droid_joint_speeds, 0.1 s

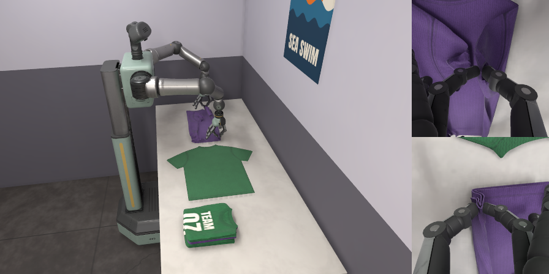R joints 92 10 -123 84 -57 5 -16, 537 -56 839, 0 1 -100, -100 0 0, 1, tips 0 -11 144, 23 87 141, 0 8 145, -23 78 145. L joints 93 53 -112 103 -70 -3 -40, 498 307 893, 1 0 -100, 100 0 1, 0, tips 0 10 144, 23 -89 140, 0 -7 145, -23 -78 145. Torso joints 788. Base. Camera 204 -1762 1939, 12 83 -54, 99 -15 -1

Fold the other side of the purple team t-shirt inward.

[-0.02, 0.03, 0.01, 0.10, 0.00, -0.07, 0.06, 1.00, 0.000, 0.000, 0.000, 0.000, 0.000, 0.000, 0.000, 0.000, 0.000, 0.000, 0.000, 0.000, -0.08, 0.13, -0.02, 0.23, 0.05, -0.15, 0.08, 1.00, 0.000, 0.000, 0.000, 0.000, 0.000, 0.000, 0.000, 0.000, 0.000, 0.000, 0.000, 0.000, 0.000, 0.000, 0.000, 0.00]
